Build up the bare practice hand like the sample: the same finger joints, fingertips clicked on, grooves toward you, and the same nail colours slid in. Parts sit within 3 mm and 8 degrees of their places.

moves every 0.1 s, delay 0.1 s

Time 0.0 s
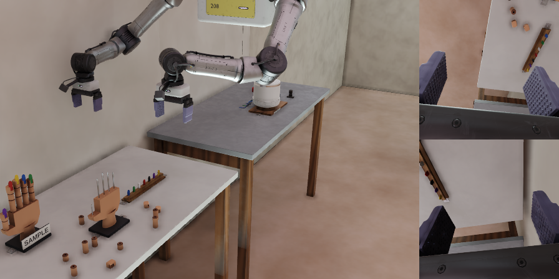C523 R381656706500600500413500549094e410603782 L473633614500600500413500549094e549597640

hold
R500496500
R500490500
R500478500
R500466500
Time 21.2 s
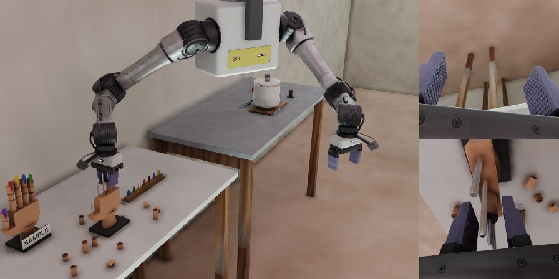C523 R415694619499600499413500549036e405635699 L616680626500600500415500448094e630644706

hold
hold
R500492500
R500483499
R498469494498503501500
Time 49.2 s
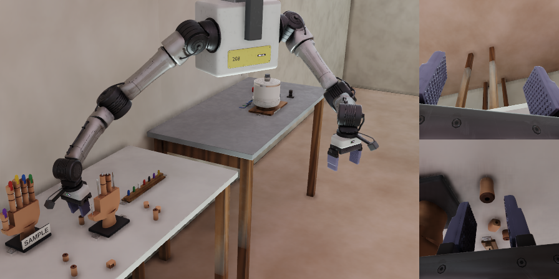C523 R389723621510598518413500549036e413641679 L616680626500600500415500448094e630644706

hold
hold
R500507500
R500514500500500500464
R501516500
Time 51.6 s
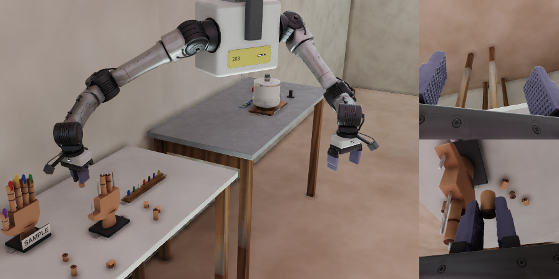C523 R397684610510598518413500549018e403625680 L616680626500600500415500448094e630644706

R522508476
R514524484
R507528493
R503521498499500500500
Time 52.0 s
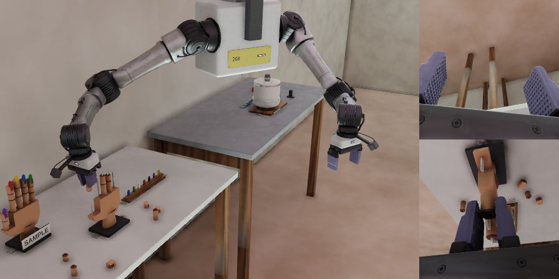C523 R404688601510598518413500549018e407627672 L616680626500600500415500448094e630644706

R500511500
hold
hold
hold
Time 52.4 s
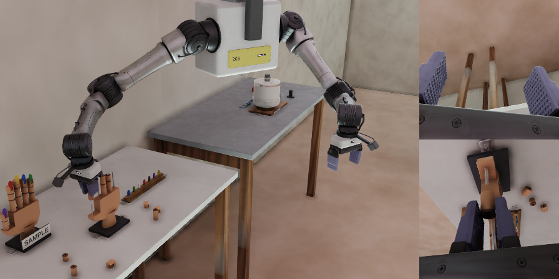C523 R405692600510598517413500549018e407628672 L616680626500600500415500448094e630644706

hold
R501505499
R501510499
R501512499
R500511500
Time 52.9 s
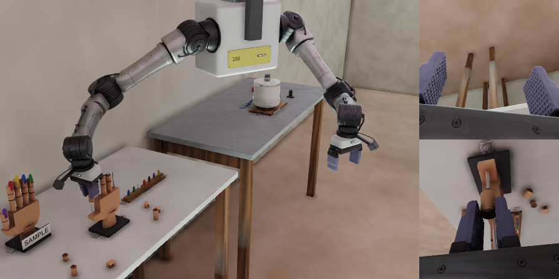C523 R405696600510598518413500549018e408630671 L616680626500600500415500448094e630644706

R500510500
R500509500
hold
R500502500
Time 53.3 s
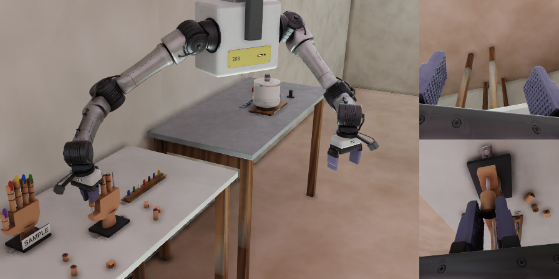C523 R405699600510598518413500549018e410631670 L616680626500600500415500448094e630644706

hold
hold
R500505500
R500510500
R500515500
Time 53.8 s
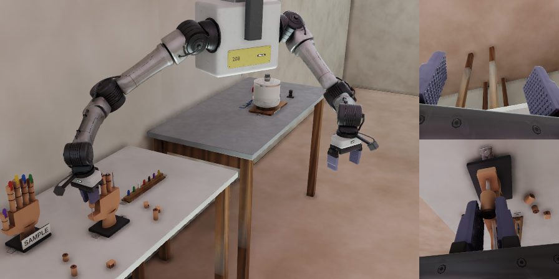C523 R405701600510598517413500549018e410632670 L616680626500600500415500448094e630644706

R500517500
R500514500
R500509500500500500518
R500504500
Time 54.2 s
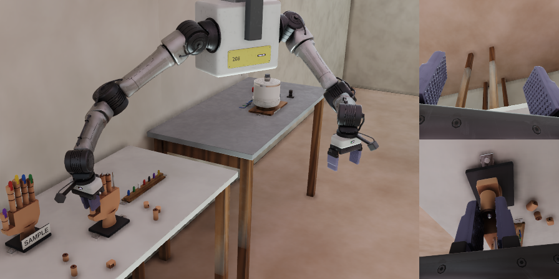C523 R405706600510598517413500549018e412634669 L616680626500600500415500448094e630644706

R500502500
hold
hold
hold
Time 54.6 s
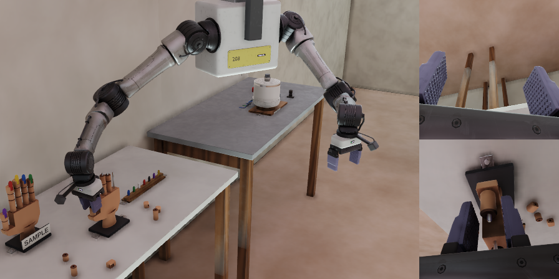C523 R405707600510598518413500549036e413635668 L616680626500600500415500448094e630644706

hold
hold
R500492500
R501483500
R501467501
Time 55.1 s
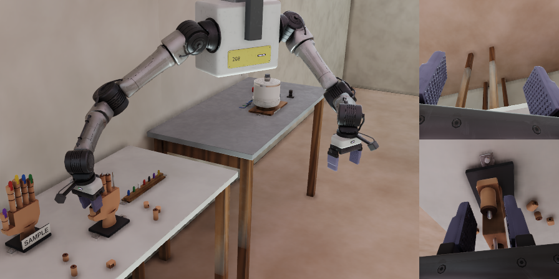C523 R405705600510598518413500549036e412635668 L616680626500600500415500448094e630644706

R502455502
R504447503499500500500
R508446505498500501500
R516450510498500501500
